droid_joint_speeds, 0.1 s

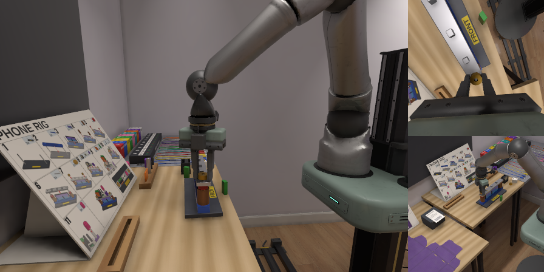R joints -48 32 -46 111 30 50 99, 501 102 914, 0 0 -100, -93 37 0, 26. Torso joints 486. Base. Camera 548 654 1129, -9 -98 -20, -100 9 -1

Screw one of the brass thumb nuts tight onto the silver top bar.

[-0.33, 0.23, -0.47, 0.00, 0.34, 0.18, 1.81, 1.00, 0.000, 0.000, 0.000, 0.00]
